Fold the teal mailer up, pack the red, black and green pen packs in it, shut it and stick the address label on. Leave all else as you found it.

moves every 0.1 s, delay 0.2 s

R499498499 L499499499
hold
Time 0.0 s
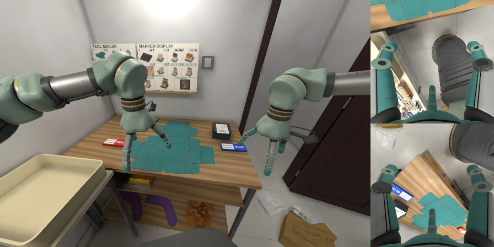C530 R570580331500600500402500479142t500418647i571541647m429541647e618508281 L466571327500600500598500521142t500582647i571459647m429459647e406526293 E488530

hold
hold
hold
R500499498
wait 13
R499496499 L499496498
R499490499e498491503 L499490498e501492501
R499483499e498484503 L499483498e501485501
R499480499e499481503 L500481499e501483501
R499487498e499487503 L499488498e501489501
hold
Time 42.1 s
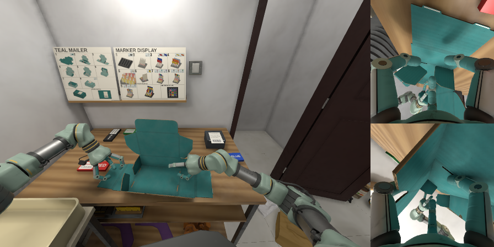C530 R490628357422553533473519406069t500458645i537521646m463522646e596612304 L415627348541591491442533575050t500534635i528484633m472484633e384572283 E488530

L475509495496492518500t500500499i500500499m499500500
Ri530508497 L477524496501494518500t500502499i503498501m496498502
L482529498503496515500
L491519499
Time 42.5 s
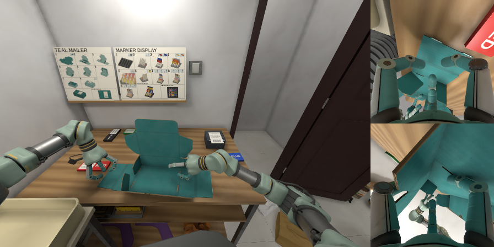C530 R490628357422553533473519406069t500458645i537521646m463522646e596612303 L406628346523596488429526566034t500528633i521488630m480489629e384567283 E488530

L497505500m499499500
hold
hold
hold
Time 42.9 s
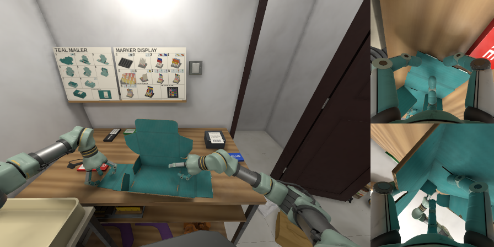C530 R490628357422553533473519406069t500457645i537521646m463522646e596612304 L401636346511599491424514564047t500532633i527484633m472484633e383570282 E488530

Rt500503500i529509497 L501507499
L501513499
L505512499
L508505499
L511501498
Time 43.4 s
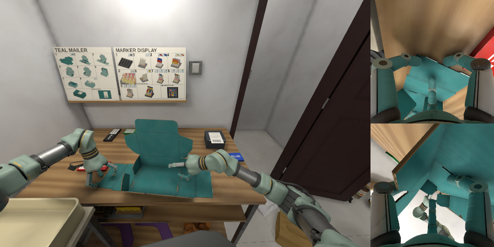C530 R490628357422553533473519406069t500457645i537521646m463522646e596612304 L401639345511599490424514564047t500532633i527484633m472484633e383572282 E488530

L510500498
L508496499
L506492499
L505489500t500498499
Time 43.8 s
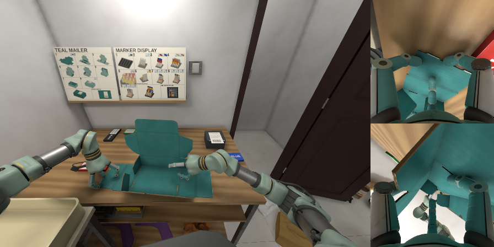C530 R490628357422553533473519406069t500457645i537521646m463522646e596612304 L403639345510599491424514564048t500533633i527484633m472484633e383573282 E488530

L504488500
L498492501t500496498
L492498501
Rt500503499 L491507501
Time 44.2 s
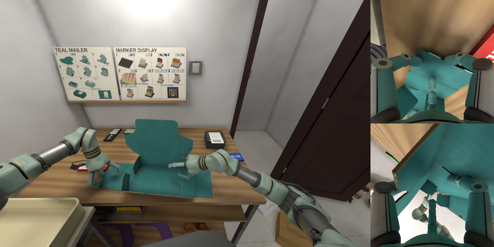C530 R490628357422553533473519406069t500457645i537521646m463522646e596612304 L404636345511599491424514563049t500534633i527484633m472484633e383571282 E488530

L494513500
L501510499t500501501
L506504499
L509500498
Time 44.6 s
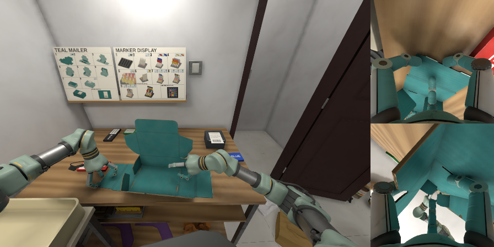C530 R490628357422553533473519406069t500457645i537521646m463522646e596612304 L401639345511599490424514564047t500531632i527484633m472484633e383572282 E488530

L509499498
L507495499
L505489499
L504485500500500500500
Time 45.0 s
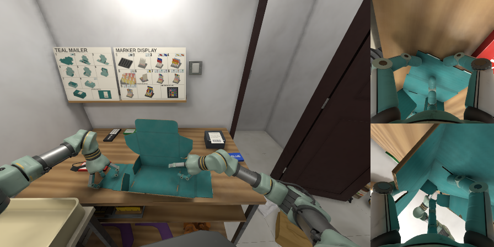C530 R490628357422553533473519406069t500457645i537521646m463522646e596612304 L403639345510599491424514564048t500533633i527484633m472484633e383573282 E488530

L505482500
L507477501499500499500
L510470501498501498500t500497499
L514466501497501497500
